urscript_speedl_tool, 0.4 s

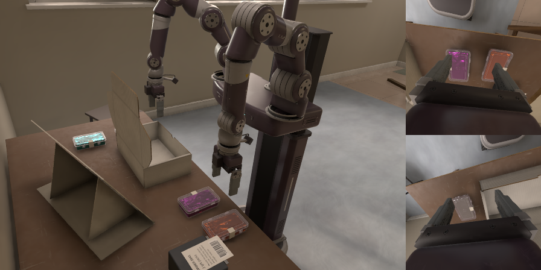R -183 578 1217, -1 100 0, 47 0 -88, 94. L 103 610 754, 0 100 0, 47 0 -88, 94. Base. Camera 725, 3 50 86, 100 -5 0

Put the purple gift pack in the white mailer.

speedl(in_tool([0.000, 0.000, 0.000, 0.00, 0.00, 0.00]), a=5) # right
rq_move(0) # right
speedl(in_tool([0.000, 0.000, 0.000, 0.00, 0.00, 0.00]), a=5) # left
rq_move(0) # left
set_base([0.169, -0.113, 0.125])
